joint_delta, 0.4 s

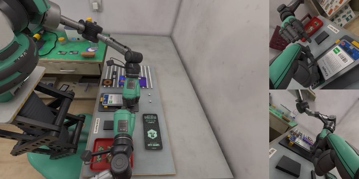R joints 25 40 -27 97 117 -66 -80, 434 -72 69, 0 64 -77, 1 77 64, 0, tips 21 43 80, 18 44 123, 6 44 74, -10 40 66, -22 39 60. L joints 58 33 -62 95 85 -67 -48, 460 7 39, 0 -4 -100, 9 100 -4, 3, tips 17 -33 106, 19 -59 108, 6 -45 65, -10 -42 58, -22 -41 53. Torso joints 218. Base. Camera 457 -335 538, 6 65 -75, 100 -2 6

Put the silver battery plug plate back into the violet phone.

Rt501501500i500501500m500500500r500500500l500500500 L499501500500500500499504t501502500i499498500m500500498r500500498l500500499 B500500500
